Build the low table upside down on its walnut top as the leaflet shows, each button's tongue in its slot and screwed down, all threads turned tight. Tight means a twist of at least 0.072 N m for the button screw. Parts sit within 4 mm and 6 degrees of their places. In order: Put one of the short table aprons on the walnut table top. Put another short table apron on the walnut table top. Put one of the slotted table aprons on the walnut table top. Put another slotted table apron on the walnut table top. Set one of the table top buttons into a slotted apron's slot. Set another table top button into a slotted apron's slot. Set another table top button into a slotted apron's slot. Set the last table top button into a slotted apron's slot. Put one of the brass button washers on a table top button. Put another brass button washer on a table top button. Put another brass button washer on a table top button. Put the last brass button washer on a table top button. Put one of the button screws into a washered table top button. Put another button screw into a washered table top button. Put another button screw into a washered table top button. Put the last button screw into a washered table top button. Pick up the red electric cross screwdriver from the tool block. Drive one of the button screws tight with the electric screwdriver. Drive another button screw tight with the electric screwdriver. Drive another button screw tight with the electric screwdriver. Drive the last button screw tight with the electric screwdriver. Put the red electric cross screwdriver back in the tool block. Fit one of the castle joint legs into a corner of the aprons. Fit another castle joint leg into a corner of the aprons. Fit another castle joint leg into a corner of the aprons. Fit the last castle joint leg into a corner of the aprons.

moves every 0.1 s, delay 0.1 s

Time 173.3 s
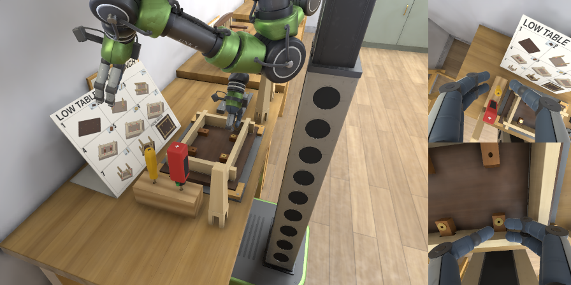C538 R518645458499600500532500595016t500483630i512516631m488516631e582549526 L442573391463593498502502600034t500526645i512475646m488475646e536556403

hold
R497498507
R493496517500501500500
R486494532500502499500
R481492544500502500500
R478490551500503500500
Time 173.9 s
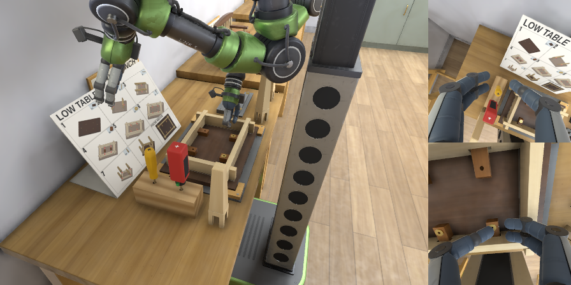C538 R515644465500600500534500594016t500483630i512516631m488516631e587549522 L442573391463593498502502600034t500526645i512475646m488475646e536556403

R477489554
R477489557500503500500
R477492562
R480497567501501500500
R486506571501499500500
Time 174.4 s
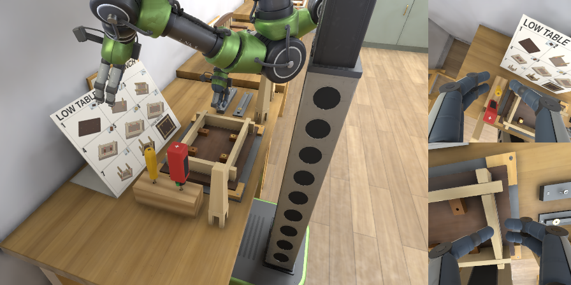C538 R506640489500600499537501593016t500483630i512516631m488516631e592549494 L442573391463593498502502600034t500526645i512475646m488475646e536556403

R494514573501498500500
R503520573
R512521571
R525517565502502499500
R539512559502505499500
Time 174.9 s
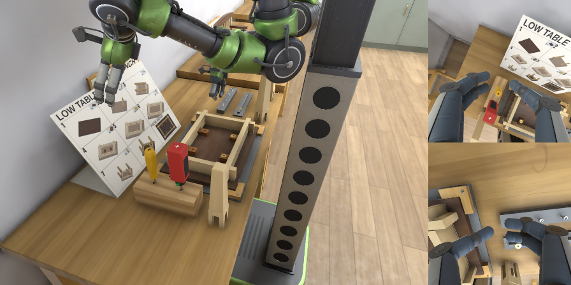C538 R505646519499600499536502593016t500483630i512516631m488516631e571555482 L442573391463593498502502600034t500526645i512475646m488475646e536556403

R551508553502509498500
R559505549501512498500
R562503547501513498500
R563504545501514498500
R559505542501513498500
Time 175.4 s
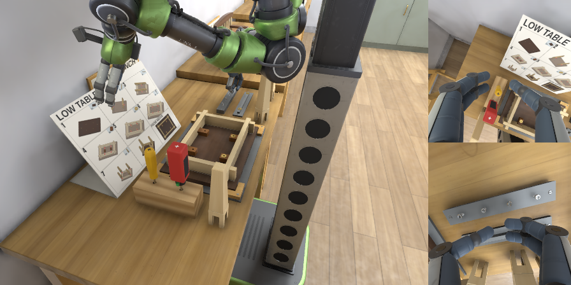C538 R527649541498600499549501587016t500483630i512516631m488516631e558556481 L442573391463593498502502600034t500526645i512475646m488475646e536556403

R552507537501511498500
R538508527501508498500
R524508517500505498500
R512505508
hold
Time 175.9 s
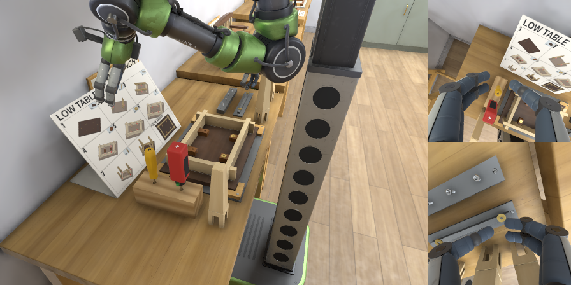C538 R544652553499600500560501580016t500483630i512516631m488516631e551558490 L442573391463593498502502600034t500526645i512475646m488475646e535556403

hold
hold
hold
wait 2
R500506499
R500511499
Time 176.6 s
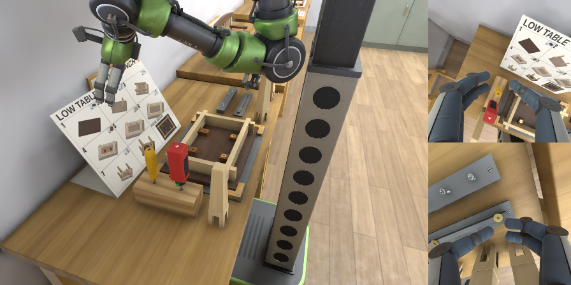C538 R545652554500600500560500580016t500483630i512516631m488516631e551558491 L442573391463593498502502600034t500526645i512475646m488475646e536556403

R500516500
R500518501
R500515500
R500510500
R501505499
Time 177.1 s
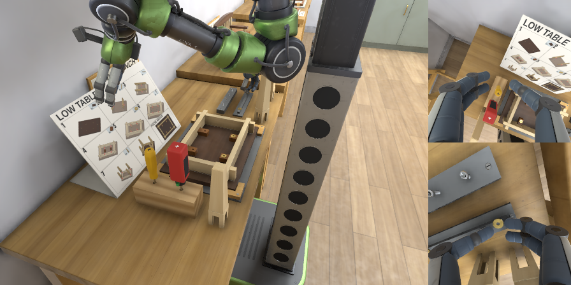C538 R544658554500600500560500580016t500483630i512516631m488516631e551558494 L442573391463593498502502600034t500526645i512475646m488475646e536556403

R501502500
hold
hold
hold
Rt500504501i500495500m500495500
hold
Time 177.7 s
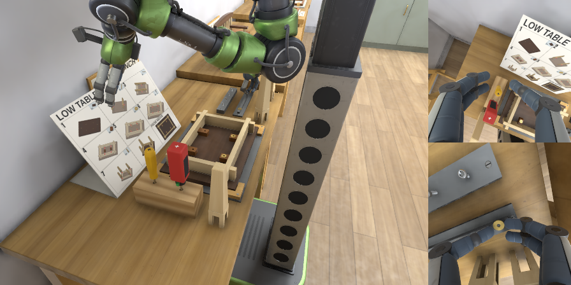C538 R544659554500600500560500580016t500483629i512516631m488516631e551558495 L442573391464593498502502600034t500526645i512475646m488475646e536556403

Rt500504501i500495500m500495500
Rt500504500i500495500m500495500
Rt500504500i500495500m500495500
Rt500499500i500500499m500495499
Rt500501499i500498498m500500499
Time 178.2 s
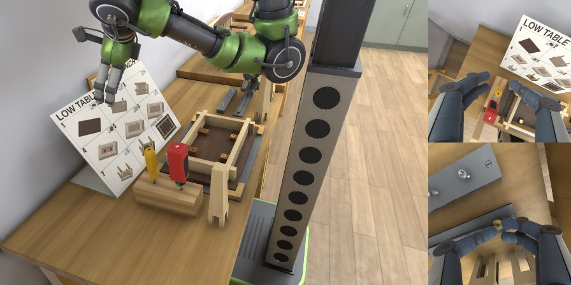C538 R544659554500600500560500580005t500487630i512511632m488508631e551558495 L442573391463593498502502600034t500526645i512475646m488475646e536556403

Rt500503499i500496498m500500499
Rt500504499m500500499
hold
R501500500i500496498
R501497500m500499500
R501492500
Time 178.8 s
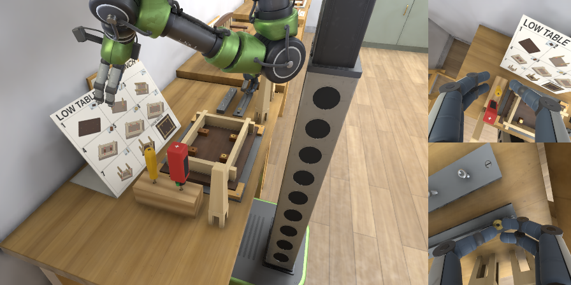C538 R544659554500600500560500580005t500488629i512511632m488507629e551558495 L442573391463593498502502600034t500526645i512475646m488475646e536556403

R500486500
R496484498
R489486492
R475487485
R460486476
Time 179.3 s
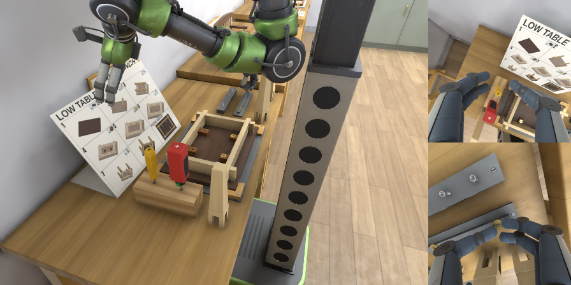C538 R542654553500600500560500580004t500488629i512512632m488506629e551558491 L442573391463593498502502600034t500526645i512475646m488475646e536556403

R446483468
R438480462
R435480458
R436482454500499501500
R439486450
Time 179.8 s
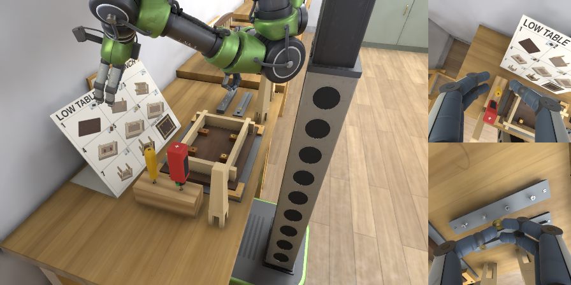C538 R519646539501600500560499580004t500488629i512512632m488506629e558556481 L442573391464593498502502600034t500526645i512475646m488475646e536556403

R442490444
R445494441
R446496438
R447496437
R447496437
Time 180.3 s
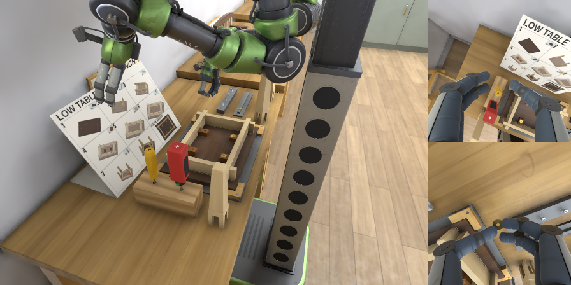C538 R494643515502600501559498581004t500488629i512512632m488506629e571555485 L442573391463593498502502600034t500526645i512475646m488475646e536556403

R447496437
R447497436
R453497435
R465498433
R483498431499499501500
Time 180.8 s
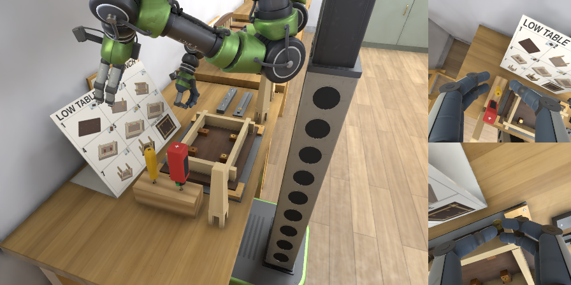C538 R473642489501600501559498580004t500488629i512512632m488506629e566557498 L442573391464593498502502600034t500526645i512475646m488475646e536556403

R503499428
R519500425499498501500
R527501424499498501500
R529503426499498501500
R529506431499498500500
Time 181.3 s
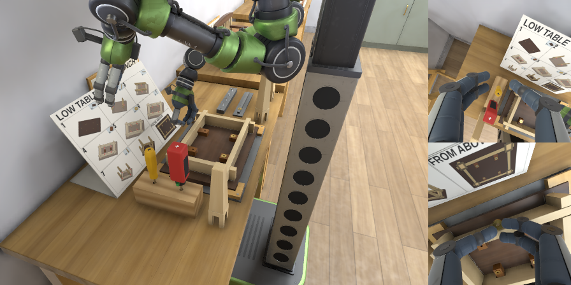C538 R476642458500600501558499582004t500488629i512512632m488506629e561558503 L442573391464593498502502600034t500526645i512475646m488475646e536556403

R524511443
R517518459499499500500
R510522476
R505521489
R503514496
